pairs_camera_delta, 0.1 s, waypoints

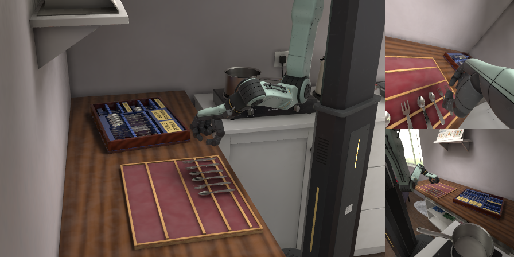R 40 49 1628, -17 89 42, -75 -39 53, 6, tips 22 39 129, 24 74 131, 8 53 89, -13 48 79. Base. Camera 813, 0 -92 -39

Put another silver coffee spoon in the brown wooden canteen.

position x=+14 y=+57 z=-15 rotation rx=-1.6 ry=+8.0 rz=+4.9 grip=-1 thumb thumb_x=+0 thumb_y=+0 thumb_z=+0 index index_x=+0 index_y=-1 index_z=+0 middle middle_x=+0 middle_y=+0 middle_z=-1 ring ring_x=+0 ring_y=+0 ring_z=+0 | base forward=+0 left=+0 turn_left=+0.0
